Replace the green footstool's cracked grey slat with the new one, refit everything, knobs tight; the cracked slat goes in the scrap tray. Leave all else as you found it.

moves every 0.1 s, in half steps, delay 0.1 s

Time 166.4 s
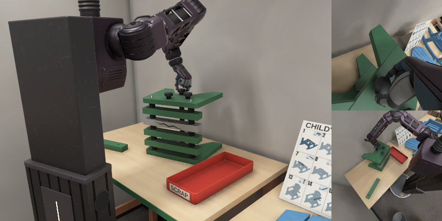C515 R516561574477596513583526450019t513517604i513561605m505537560r492534554l482533549e523479524

R498498501500446500500t500512498m500500497r500500498l501500498
R499498503502406499500r500500498e517484479
R498498504502382499500m500500497r500500498l501500498
R496498505500378500500r500500498l500500498e549512459
R495500506500378500500e560532453
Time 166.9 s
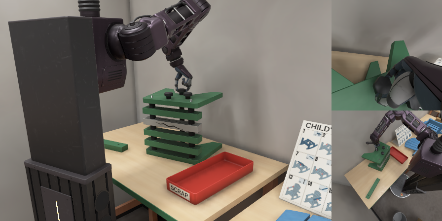C515 R516561574474597496596526513019t513518604i513561605m505537556r492533551l483533546e527477520

R495500503500378500500m500500498r500500498l500500498
R492498503500376500500
R492498503500376500500
R491500501501378502500m500501499r499501499l500501499e529518468
R490500500500378500500
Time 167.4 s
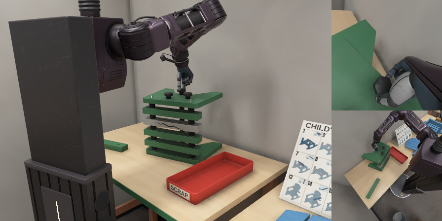C515 R516561574491597476535526590019t513518604i513561605m505537554r492533549l483533544e539483510

R490500500500378500500
R491500497500380500500
R492498496500380500500t502512498r500501499l500501500
R492500496500378500500
R493500493500376500500e490542524
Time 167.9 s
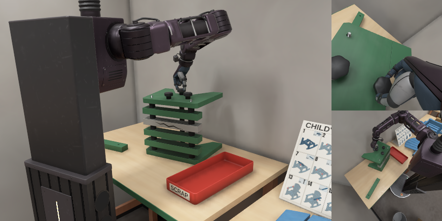C515 R516561575516597480439526575019t512517604i513560605m505538553r491534548l482535543e543492506

R494500492500374500500e480526534
R494500492500374500500e471512542
R494500492500376500500e461486549
R497500492502376499500e452460553
R500498493501378497500e448458551
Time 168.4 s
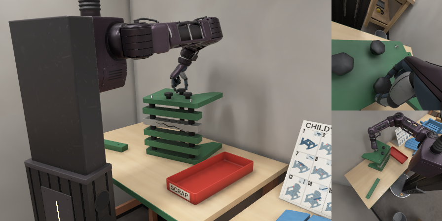C515 R515561574524597505405525482020t512516605i513559605m505538553r492535547l482535543e538497515

R500498493501376497500e444456546
R501498494499376498500e436448544
R504498495502376499500e442448535
R505498497502382499500e454460525
R503498498499420498500
